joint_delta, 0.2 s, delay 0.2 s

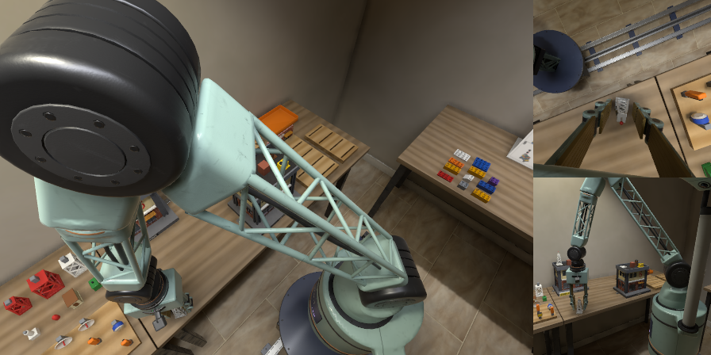R joints -6 34 131 0 15 79, 589 56 25, 0 0 -100, 96 30 0, 52. Torso joints 30. Base. Camera 308 202 930, 2 -60 -80, -100 -4 1

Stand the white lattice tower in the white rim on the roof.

R500500500500500500473 B500500500
